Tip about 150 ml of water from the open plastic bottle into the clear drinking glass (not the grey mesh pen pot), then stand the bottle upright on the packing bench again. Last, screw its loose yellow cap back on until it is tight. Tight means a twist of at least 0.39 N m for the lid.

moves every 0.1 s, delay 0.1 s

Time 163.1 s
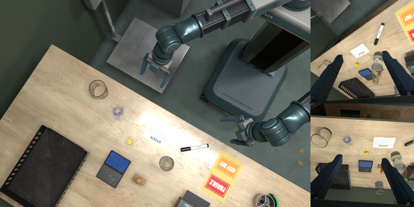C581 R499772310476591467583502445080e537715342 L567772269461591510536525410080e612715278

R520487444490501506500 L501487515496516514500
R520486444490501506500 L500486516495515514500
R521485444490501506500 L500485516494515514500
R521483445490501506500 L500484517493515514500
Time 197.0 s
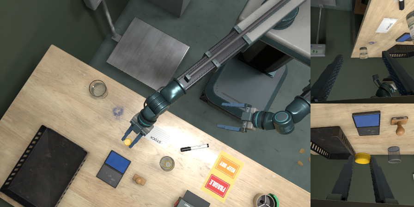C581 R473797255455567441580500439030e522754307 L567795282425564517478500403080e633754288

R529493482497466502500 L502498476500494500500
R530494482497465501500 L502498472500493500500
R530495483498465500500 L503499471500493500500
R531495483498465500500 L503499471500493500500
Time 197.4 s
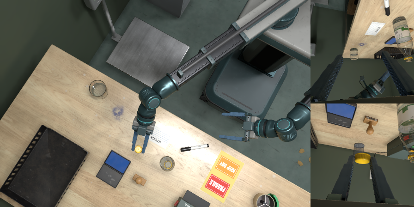C581 R484795248485564425598500480030e516754309 L567795272424564511486500401080e633754284

R531496484498465500500 L502499472500492500500
R530497486499465500500 L503499472500492500500
R530497488499465500500 L503499471499493500500
R530498489500466500500 L503498471499493500500
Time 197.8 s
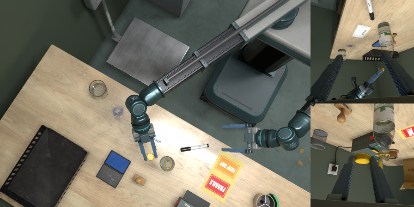C581 R499794241530562428592501539030e501754299 L568795257423564501498500400080e634754275

R529498489500466499500 L503498473500493500500
R527498490501466500500 L503499476500493500500
R524499493501466500500 L502499479500494500500
R522499495501468500500 L502498483500496500500
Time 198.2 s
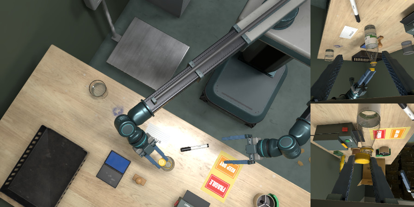C581 R510794236562562453560500580030e492754280 L569795246424564494508500400080e634754269

R515499497501476501500 L502498489500497500500
R509500499500484501500 L502498494
R505499501500492501500 L501498498
R502498501
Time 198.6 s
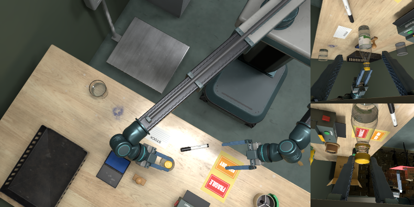C581 R514794235572563471537500593030e490754269 L569795242424564492511500401080e634754267

hold
hold
R500499500
R500501499501500502500
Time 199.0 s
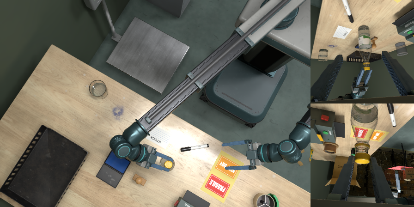C581 R514794235572563471537500593030e490754269 L569795242424564492511500401080e633754267

R500503499501500503500
R501504500501500503500
R501503501501500503500
R501503501501501503500
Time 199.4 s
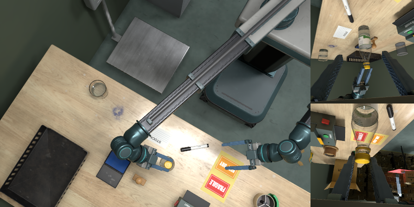C581 R514797235569567473537500593030e491754268 L569795242424564492511500401080e633754267

R500502501501506502500
R500500500501513501500
R499501500501523501500
R499502501501531502500
